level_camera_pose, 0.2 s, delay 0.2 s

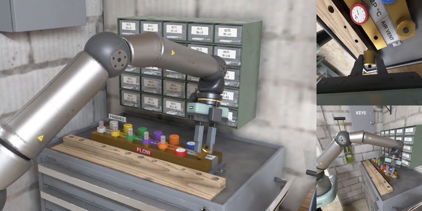R 124 417 1003, -13 93 -34, 87 27 41, 27. Camera 493, 0 28 96, 100 0 0
R531604501487593466587527541027

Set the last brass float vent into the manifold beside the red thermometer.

R527605501494590456591523534023
